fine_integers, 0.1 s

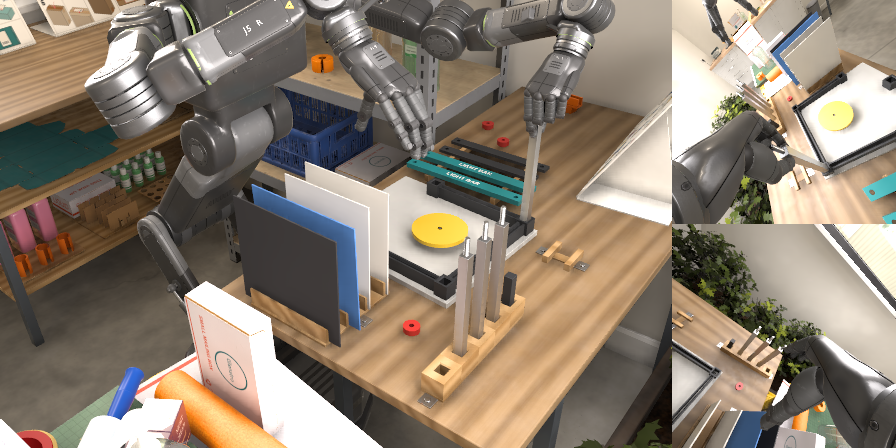R 540 -184 1161, 0 0 -100, 100 0 0, 96, tips 15 -12 123, 21 106 124, 4 106 125, -13 107 122, -28 104 102. L 598 176 1041, 0 -1 -100, 3 100 -1, 3, tips 16 -34 124, 16 -58 125, 7 -45 63, -10 -43 56, -22 -42 51. Base. Camera 1095 -928 1629, -56 61 -56, 76 65 -5
53952,-18379,116063,22225,22195,47,9600,1502,-1208,12305,2110,10570,12422,396,10638,12530,-1254,10677,12160,-2816,10442,10219,59843,17568,104076,-447,-31400,214,301,1562,-3386,12376,1595,-5848,12500,671,-4525,6320,-1038,-4339,5554,-2205,-4169,5089,0,0,0

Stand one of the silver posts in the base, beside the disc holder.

53953,-18399,116060,22224,22193,43,9600,1492,-1200,12307,2112,10562,12425,393,10631,12533,-1256,10666,12164,-2816,10434,10224,59755,17589,103451,-457,-31397,204,0,1909,-5905,11363,2082,-3237,11282,664,-4494,6336,-1061,-4372,5531,-2149,-4116,5130,-1,-2,1
